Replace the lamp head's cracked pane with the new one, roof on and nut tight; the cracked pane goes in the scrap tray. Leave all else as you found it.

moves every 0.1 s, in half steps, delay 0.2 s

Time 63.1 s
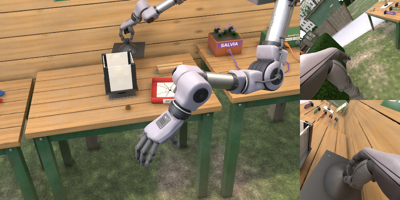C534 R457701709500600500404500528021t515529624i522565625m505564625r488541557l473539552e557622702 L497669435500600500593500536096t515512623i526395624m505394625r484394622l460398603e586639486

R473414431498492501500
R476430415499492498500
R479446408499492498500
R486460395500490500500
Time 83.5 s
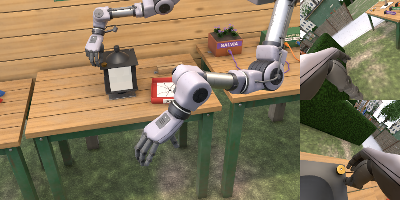C534 R427697628500600499466499406025t515526624i522566625m505567625r489540566l473538559e511631649 L497669435500600500593500536096t515512623i526395624m505394625r484394622l460398603e586639486

R547502488t506508500
R523500526t503506499
R485500537t500502500
R458500520t499500500
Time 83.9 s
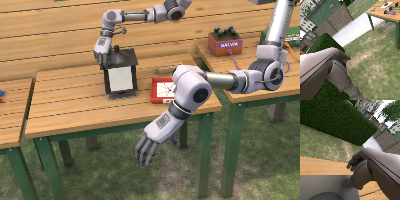C534 R438697622500600500466500406027t515525625i522567625m505567625r489540566l473538559e524640652 L498669435500600500593500536096t515512623i526395624m505394625r484394622l460398603e586639486

R461498505t499499500
R479498505m500499500
R494502502
hold
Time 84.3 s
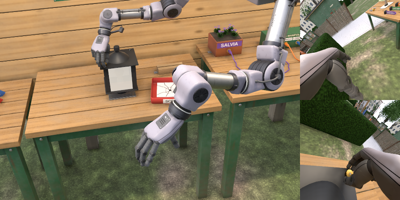C534 R434697627500600499466499406026t515527625i522567625m505568625r489540566l473538559e518636653 L497669435500600500593500536096t515512623i526395624m505394625r484394622l460398603e586639486

hold
hold
hold
R499502498t500503500i500497500m500497500
R499504496t500505500i500495500m500495500
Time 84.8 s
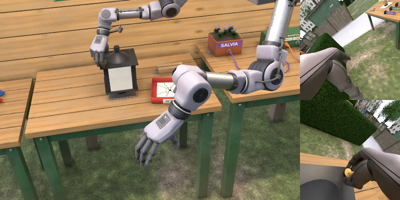C534 R432697628500600500466500406026t515526624i522567625m505567625r489540566l473538559e517636652 L497669435500600500593500536096t515512623i526395624m505394625r484394622l460398603e586639486

Rt500501500
R499502498500502500500i500501500m500495500
R500502500500512500500i500501500m500495500
R500502500500524500500t500501500m500495500
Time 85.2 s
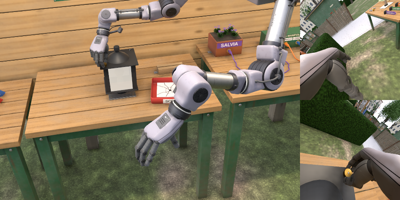C534 R432697627500600500465500406023t515526625i522564626m505563625r489540566l473538559e517636652 L497669435500600500593500536096t515512623i526395624m505394625r484394622l460398603e586639486

R502502499500538500500t501510498i500495499m500497498
R502502499500550500500t503528491i499486496m500488494r500500498l500500498
R500502500500560500500t506544480i498478492m500481489r500500497
R499502498500566500500t508546476i498477490m500478488l500500497
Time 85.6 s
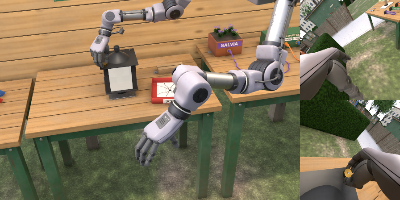C534 R432698627500600500446500416021t514526625i522564625m505561626r489540566l473538559e521639653 L497669435500600500593500536096t515512623i526395624m505394625r484394622l460398603e586639486

R499500498500566500500t511546476i498476490m500478488r500500497
R497500499501566502500t515546476r500500497l500500498
R498500501501568502500m500477487l500500498
R498500501500566500500t519546475r500500497l500500498
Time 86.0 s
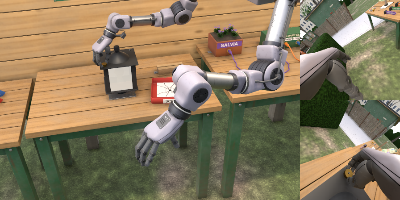C534 R432698627501600500417500444016t506530623i522561625m505560625r489540563l473538556e531645651 L497669435500600500593500536096t515512623i526395624m505394625r484394622l460398603e586639486

R498500501502550499500
R498500501503532501500t520546474r500501497l500501498
R498500501501522502500
R498500501500520500500t521547474r500501498l500501498
